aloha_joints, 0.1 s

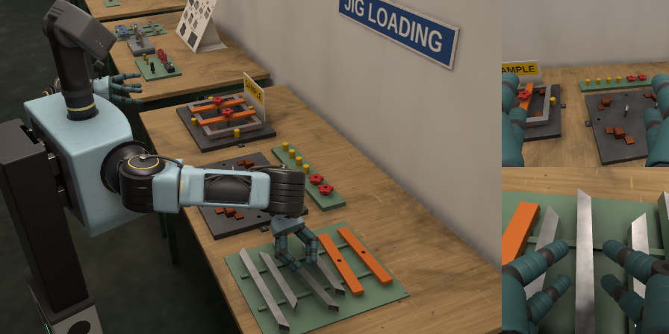R joints 84 40 -117 100 -115 109 75, 407 -333 65, -12 -76 -64, -99 15 0, 29, tips 19 -22 131, 19 23 131, -19 23 131, -19 -23 131. L joints -28 16 67 135 -73 71 -135, 354 401 313, 90 -42 -12, -42 -91 1, 112, tips 19 66 131, 19 -66 131, -19 -66 131, -19 66 131. Torso joints 767. Base. Camera -247 -1053 966, 49 69 -54, 80 -60 -4
[-0.495, 0.271, 1.174, 2.349, -1.274, 1.245, -2.362, 1.00, 0.019, 0.066, 0.131, 0.019, -0.066, 0.131, -0.019, -0.066, 0.131, -0.019, 0.066, 0.131, 1.464, 0.690, -2.048, 1.746, -2.000, 1.896, 1.304, 0.26, 0.019, -0.022, 0.131, 0.019, 0.023, 0.131, -0.019, 0.023, 0.131, -0.019, -0.023, 0.131, 0.767, 0.000, 0.000, 0.000]

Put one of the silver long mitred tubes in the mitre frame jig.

[-0.495, 0.271, 1.174, 2.349, -1.274, 1.245, -2.363, 1.00, 0.019, 0.066, 0.131, 0.019, -0.066, 0.131, -0.019, -0.066, 0.131, -0.019, 0.066, 0.131, 1.434, 0.668, -2.056, 1.706, -2.015, 1.868, 1.305, 0.26, 0.019, -0.022, 0.131, 0.019, 0.023, 0.132, -0.019, 0.023, 0.132, -0.019, -0.022, 0.131, 0.767, 0.000, 0.000, 0.000]
